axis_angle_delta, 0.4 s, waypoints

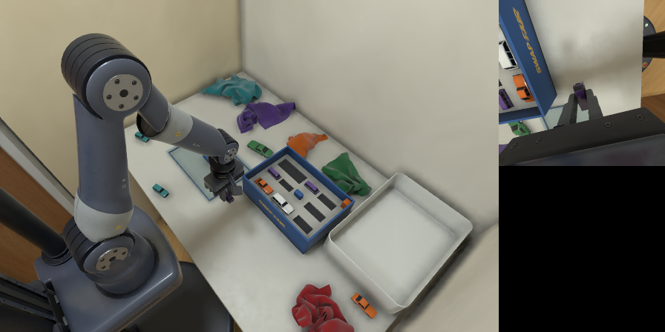R 391 16 921, 0 0 -100, -100 -9 0, 20. Base. Camera 150 -399 1690, 38 47 -80, 78 -63 -1

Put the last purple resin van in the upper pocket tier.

position: 13.9 -4.7 0.1; rotation: 0.00 -0.05 -1.00 3.2; gripper: 0.0
base: 0.0 0.0 0.0
